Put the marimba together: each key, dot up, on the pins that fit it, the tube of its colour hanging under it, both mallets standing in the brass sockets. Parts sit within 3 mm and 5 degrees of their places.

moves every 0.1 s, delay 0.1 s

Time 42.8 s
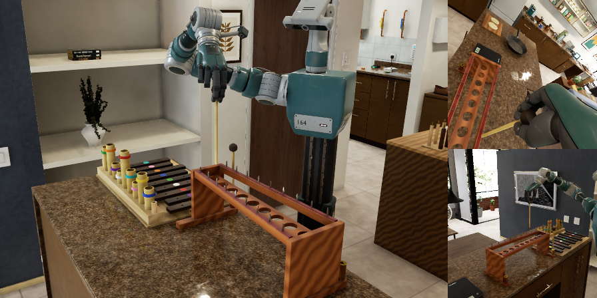C519 R501559537496600495523496403001t515541623i523558625m506556624r490542559l478541553e466543631

R559498466e522483457
R559499466e526483457
R559499467e530484456
R559499467e533486457
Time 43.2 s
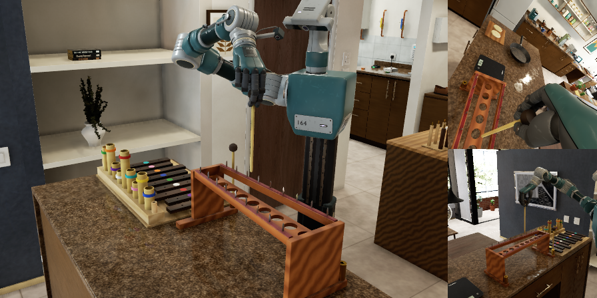C519 R522559524496600495524496403001t515541623i523558625m506556624r490542559l478541553e476536613

R559499466e537488457
R559499466e541490458
R558498466e545492460
R558499467e549495462
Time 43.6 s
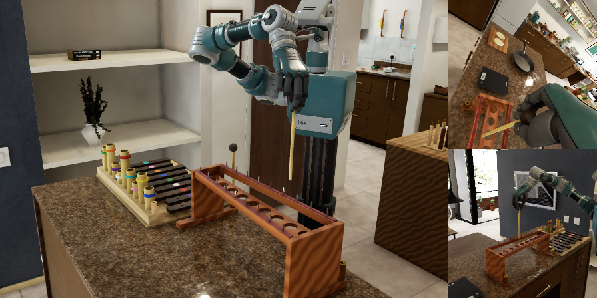C519 R548559508496600495524496403001t515541623i523558625m506556624r490542559l478541553e491530595

R559499467e553498465
R557502468e554502467
R545517471i500497499e542510472
R530537477e525518477
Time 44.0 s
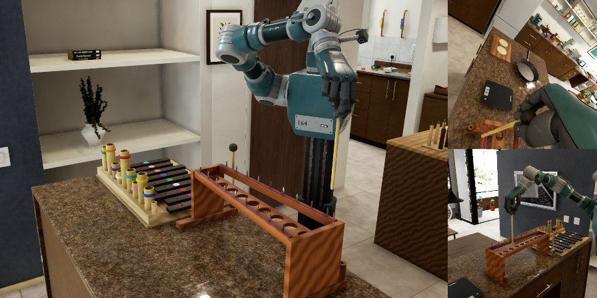C519 R572559494496600495524496403001t515541623i523558625m506556624r490542559l478541553e513528581

R511554484e505525483
R498562490e490535486
R493562495e484539488
R494556497e486542488
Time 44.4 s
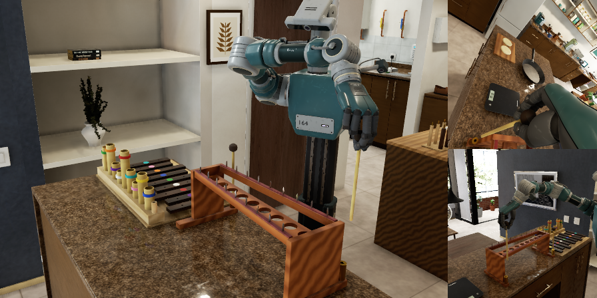C519 R579578486495600495523496403001t515541623i524557625m506556624r490542559l478541553e518538573

R497542499e490533492
R500529500
R501514501
hold
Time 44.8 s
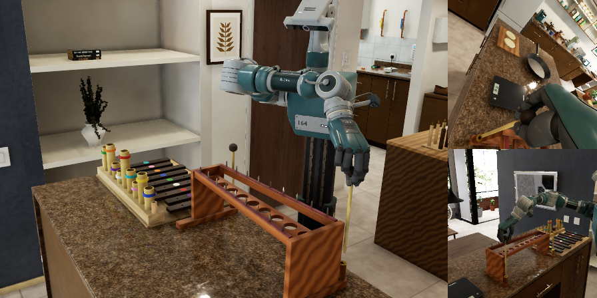C519 R577597485496600494524495403001t515541623i524557625m506556624r490542559l478541553e513551570

hold
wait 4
R501500502
hold
hold
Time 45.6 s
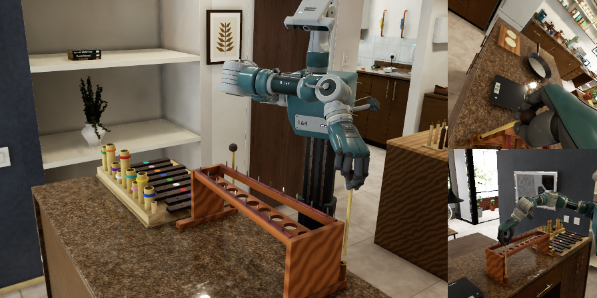C519 R577598485496600494524495403001t515541623i524557625m506556624r490542559l478541553e513551570

hold
R499503500
R498506499
R498507499
R500506500
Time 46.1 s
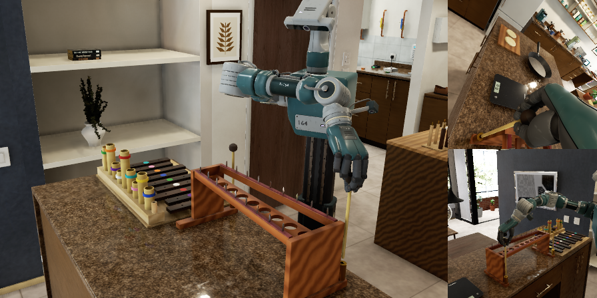C519 R577599485496600494524495403001t515541623i524557625m506556624r490542559l478541553e513552570

R501504501
R501503502
R501503501
R501505501
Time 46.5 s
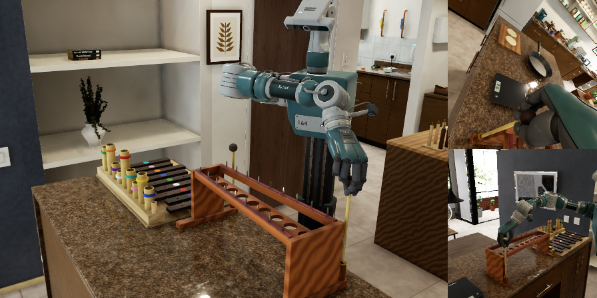C519 R576601484496600494524495403001t515541623i524557625m506556624r490542559l478541553e512553570

R501506501
R501507501
R501505501
hold
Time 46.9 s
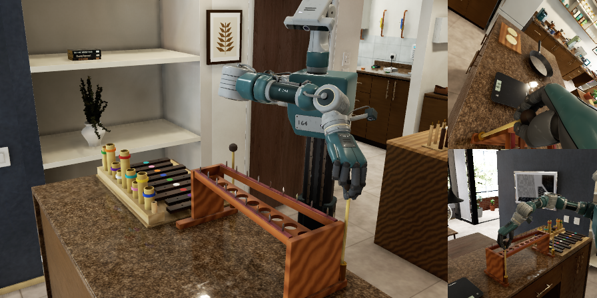C519 R576604484496600494524495403001t515541623i524557625m506556624r490542559l478541553e512555569

hold
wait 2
R501506501
R501513501t501502500
R502518501t500501500i500499500m500499500
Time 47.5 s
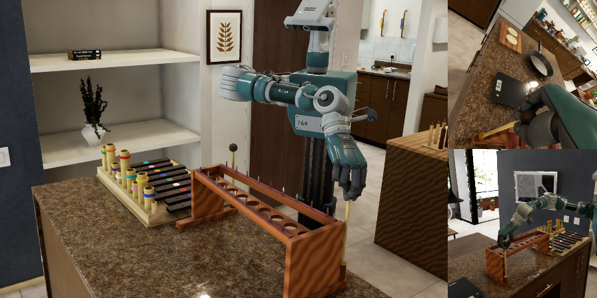C519 R576605484496600494524495403001t515541623i524557625m506556624r490542559l478541553e512555569

R502517501t500499500i500501500m500501500
R502516501e500516497
R501513501t500501500i500499500m500500499e500516497
Rt500500499i500501500m500501500e500511498
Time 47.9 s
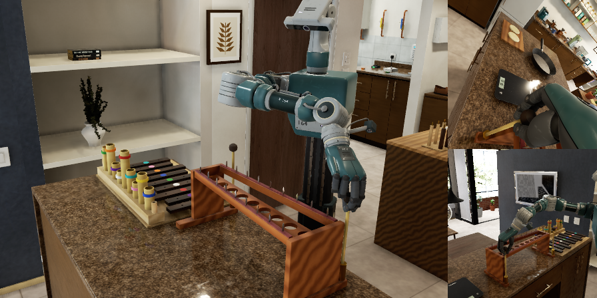C519 R577611484496600494524495403002t516540624i524558625m506557625r490542559l478541553e512560568

R501502501t500497500i500504500m500504500
R501500501t500487500i500511500m500510501r500500502l500500502
Rt500482501i500515500m500515501r500498503l500499504
Rt500482501i500515501m500515501r500498504
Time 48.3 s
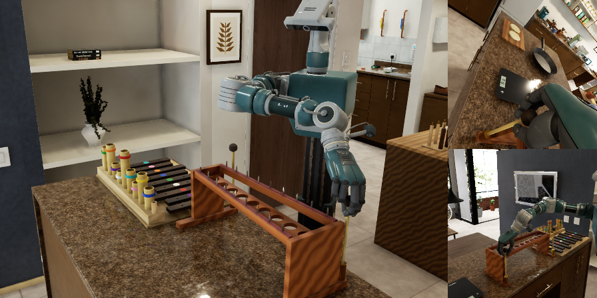C519 R577614484496600494524495403006t515538623i524560625m506559624r490542559l478541553e511563568

Ri500509500r500498503l501499503
Rt500494500r500500502l501499502
Rr500500502l500500502
hold
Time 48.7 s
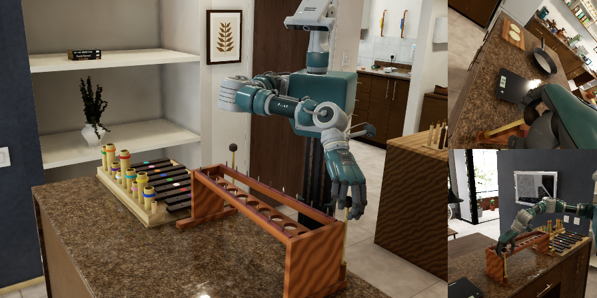C519 R577614484496600494524495403042t515519625i524576625m506576625r490539564l479539558e511563568

Rr500500502l500500501
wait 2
R501489501
R501476501
R501465501
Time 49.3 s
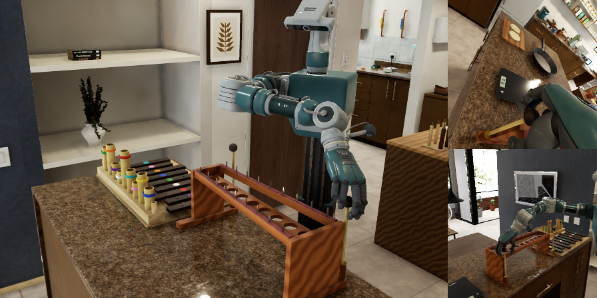C519 R577614484496600494524495403043t515518624i524577625m506576625r490540566l479539560e512562568

R501462502
R501466502
R501474501
R501487501
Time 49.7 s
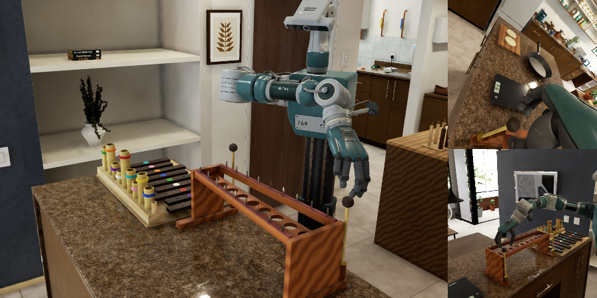C519 R577600484496600494524495403043t515518624i524577625m506576625r490540566l479539560e512556569

hold
R501500501
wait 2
Rt499496501i499504501m500496498
Rt499487502i497514502m499482488
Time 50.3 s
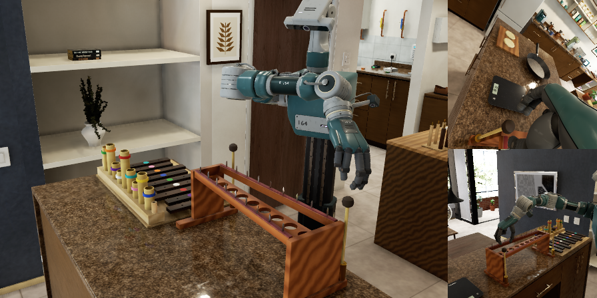C519 R577595484496600494524495403043t515518624i524577625m506576625r490540566l479539560e513554569

Rt500478500i496520501m499470468
Rt501476498i495523498m500474458
Rt500482497i494516496m501486467
Rm501497484
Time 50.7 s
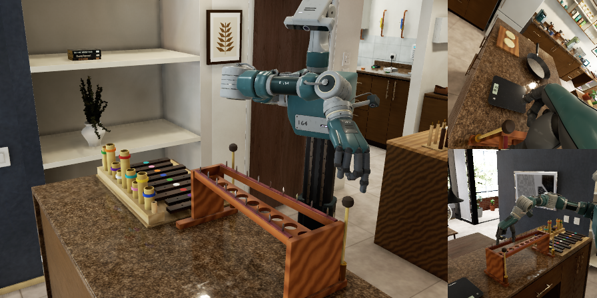C519 R577595484496600494524495403060t515497625i520597626m505546594r490540566l479539560e513554569

Rt500497499m501499493
Rm500500495
hold
hold
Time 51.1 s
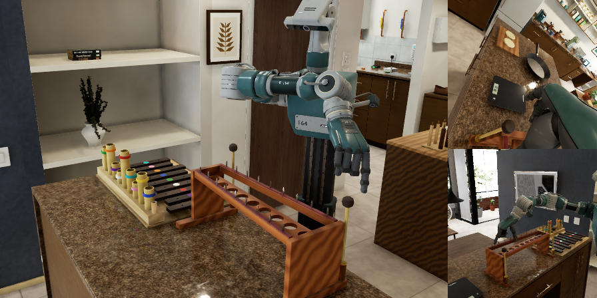C519 R577595484496600494524495403071t515488623i515606623m506543576r490540566l479539560e513554569

R491500508500501500500e490496505
R478500515501503500500
R462499524500506499500
R452499531500508499500t500507501i500490502
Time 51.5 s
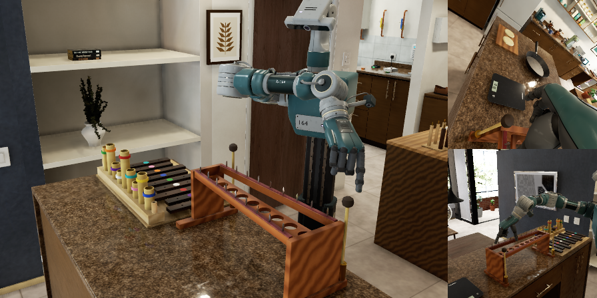C519 R573596487496600495522496403072t515488623i515606623m506543574r490540566l479539560e508553571

R445499535501510499500t500513501i500485502e453497533
R444499537501510499500t500516501i500483501e455497537
R444499537501510500500t500513500i500487500e457499540
R445500537501509500500t500513500i500487500e460501543
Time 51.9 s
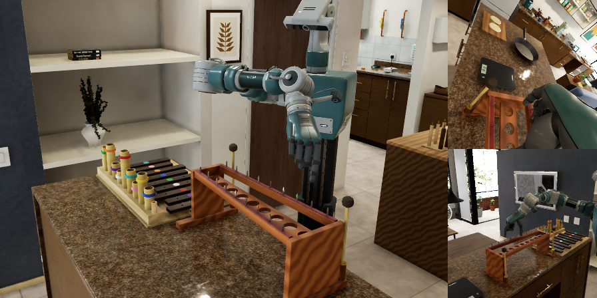C519 R551595500497600495509495401052t515500624i515591625m506543574r490540566l479539560e490552584

R445500536501509500500i500493500
R444500536502510500500t500506500i500495500m500500499r500501499l500500499
R444499535501510500500t500501500m500501500r500501500l501500500
R444499535501510499500t500503500i500496500e474505551
